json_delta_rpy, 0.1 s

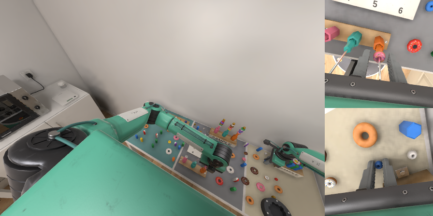R 652 -461 13, 1 0 -100, 98 -22 1, 15. L 384 -102 111, 1 -1 -100, 4 -100 1, 34. Base. Camera 125 36 791, 58 33 -75, 49 -87 0

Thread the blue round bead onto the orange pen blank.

{"right": {"position": {"x": 0.1, "y": -0.1, "z": 8.9}, "grip": 0.07}, "left": {"position": {"x": 0.1, "y": -0.1, "z": 5.9}}}
